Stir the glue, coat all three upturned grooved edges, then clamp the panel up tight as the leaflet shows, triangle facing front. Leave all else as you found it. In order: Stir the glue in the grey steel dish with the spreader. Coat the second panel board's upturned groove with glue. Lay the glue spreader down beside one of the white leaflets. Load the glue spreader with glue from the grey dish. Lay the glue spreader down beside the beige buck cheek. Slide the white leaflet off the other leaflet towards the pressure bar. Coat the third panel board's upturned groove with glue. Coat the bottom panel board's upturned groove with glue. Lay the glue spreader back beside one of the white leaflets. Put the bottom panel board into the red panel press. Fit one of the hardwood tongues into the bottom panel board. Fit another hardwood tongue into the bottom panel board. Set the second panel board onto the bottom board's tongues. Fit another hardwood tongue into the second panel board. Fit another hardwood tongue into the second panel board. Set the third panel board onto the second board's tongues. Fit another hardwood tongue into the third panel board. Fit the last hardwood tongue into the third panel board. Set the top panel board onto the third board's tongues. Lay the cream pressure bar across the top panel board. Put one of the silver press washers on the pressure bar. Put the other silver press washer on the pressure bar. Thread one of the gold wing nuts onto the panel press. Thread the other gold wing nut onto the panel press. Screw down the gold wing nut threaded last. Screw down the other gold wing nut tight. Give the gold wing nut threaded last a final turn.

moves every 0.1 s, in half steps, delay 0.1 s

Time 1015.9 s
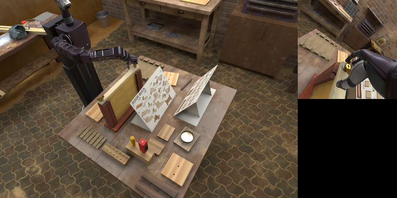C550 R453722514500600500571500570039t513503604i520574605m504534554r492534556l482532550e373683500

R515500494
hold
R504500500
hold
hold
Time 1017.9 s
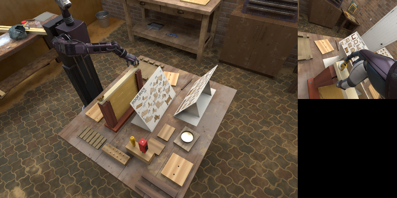C550 R453722515500600500600500501039t513503604i522575605m504534554r492534556l482532550e366667498

hold
R499498496
hold
hold
hold
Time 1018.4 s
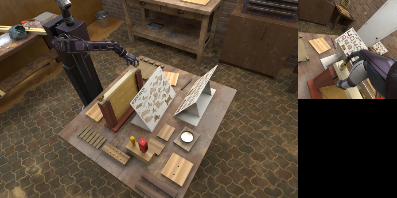C550 R453722515500600500600500491040t513503604i522576605m504534554r492534556l482532550e366664500

R497500499498516501500
R496500501498532501500
R495500504498542501500
R495498504500542500500
R494500502500542500500e512490519
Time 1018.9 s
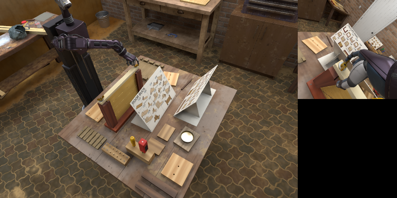C550 R453722516500600500596500472040t513503604i522576605m504534554r492534556l482532550e368659504

R496500500498542501500e513504512
R496500501498544501500e517512510
R494498502498544501500e518512512
R494500502500544500500
R494500502500542500500e521508520
